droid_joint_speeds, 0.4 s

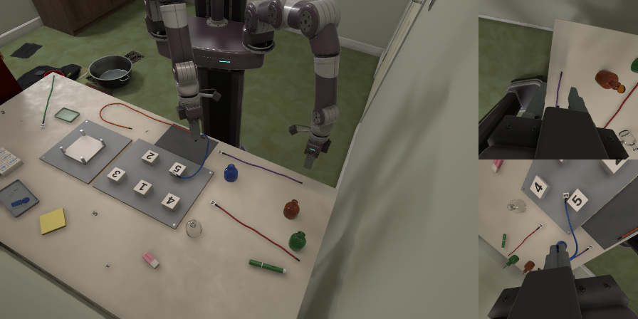R joints -28 36 15 103 0 8 85, 462 28 214, 26 14 -95, -79 -53 -30, 5. L joints 35 61 -1 97 0 20 35, 426 447 124, 5 3 -100, 94 -33 3, 44. Torso joints 842. Base. Camera 1115 245 956, -61 -6 -79, -15 99 5

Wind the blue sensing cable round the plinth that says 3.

[0.33, -0.17, -0.17, -0.12, -0.02, 0.19, 0.64, 1.00, 0.00, 0.00, 0.00, 0.00, 0.00, 0.00, 0.00, 0.53, 0.000, 0.000, 0.000, 0.000]
